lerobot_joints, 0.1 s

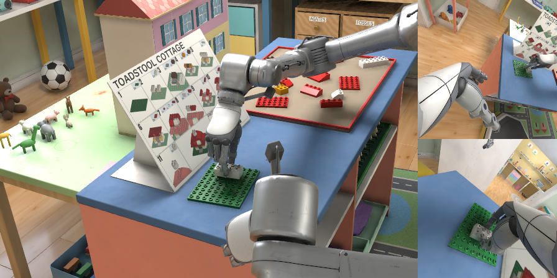R joints 45 48 -42 111 68 -66 -1, 641 -135 37, 2 1 -100, 50 86 2, 13, tips 15 31 133, 20 72 135, 7 48 68, -11 47 60. L joints 51 68 -40 75 -62 81 -157, 604 299 176, -53 -63 -57, -83 25 50, 104, tips 9 10 133, 25 -112 135, 6 -113 135, -11 -113 131. Torso joints 592. Base. Camera 719 974 716, -3 -88 -48, -100 7 -7
{"right_j1.pos": 45.4, "right_j2.pos": 47.9, "right_j3.pos": -41.8, "right_j4.pos": 111.0, "right_j5.pos": 67.9, "right_j6.pos": -66.3, "right_j7.pos": -0.9, "right_grip.pos": 12, "right_thumb_x.pos": 15.5, "right_thumb_y.pos": 31.4, "right_thumb_z.pos": 133.4, "right_index_x.pos": 19.7, "right_index_y.pos": 72.3, "right_index_z.pos": 135.4, "right_middle_x.pos": 6.9, "right_middle_y.pos": 48.3, "right_middle_z.pos": 68.0, "right_ring_x.pos": -10.8, "right_ring_y.pos": 46.9, "right_ring_z.pos": 60.4, "left_j1.pos": 50.7, "left_j2.pos": 68.5, "left_j3.pos": -40.5, "left_j4.pos": 74.7, "left_j5.pos": -62.2, "left_j6.pos": 81.4, "left_j7.pos": -156.9, "left_grip.pos": 100, "left_thumb_x.pos": 8.8, "left_thumb_y.pos": 9.9, "left_thumb_z.pos": 133.1, "left_index_x.pos": 24.9, "left_index_y.pos": -112.4, "left_index_z.pos": 134.9, "left_middle_x.pos": 6.5, "left_middle_y.pos": -112.6, "left_middle_z.pos": 135.3, "left_ring_x.pos": -11.4, "left_ring_y.pos": -113.1, "left_ring_z.pos": 131.3, "t1.pos": 592.2, "forward.pos": 0.0, "left.pos": 0.0, "turn_left.pos": 0.0}

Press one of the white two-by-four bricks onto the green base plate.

{"right_j1.pos": 45.2, "right_j2.pos": 47.9, "right_j3.pos": -41.8, "right_j4.pos": 111.0, "right_j5.pos": 67.9, "right_j6.pos": -66.2, "right_j7.pos": -1.0, "right_grip.pos": 0, "right_thumb_x.pos": 30.5, "right_thumb_y.pos": 60.4, "right_thumb_z.pos": 121.4, "right_index_x.pos": 21.4, "right_index_y.pos": 43.0, "right_index_z.pos": 123.9, "right_middle_x.pos": 6.9, "right_middle_y.pos": 47.5, "right_middle_z.pos": 68.5, "right_ring_x.pos": -10.8, "right_ring_y.pos": 46.9, "right_ring_z.pos": 60.4, "left_j1.pos": 50.7, "left_j2.pos": 68.5, "left_j3.pos": -40.5, "left_j4.pos": 74.7, "left_j5.pos": -62.2, "left_j6.pos": 81.4, "left_j7.pos": -156.8, "left_grip.pos": 100, "left_thumb_x.pos": 8.8, "left_thumb_y.pos": 9.9, "left_thumb_z.pos": 133.1, "left_index_x.pos": 24.9, "left_index_y.pos": -112.5, "left_index_z.pos": 134.8, "left_middle_x.pos": 6.5, "left_middle_y.pos": -112.6, "left_middle_z.pos": 135.3, "left_ring_x.pos": -11.4, "left_ring_y.pos": -113.1, "left_ring_z.pos": 131.3, "t1.pos": 592.2, "forward.pos": -0.1, "left.pos": 0.0, "turn_left.pos": 0.0}
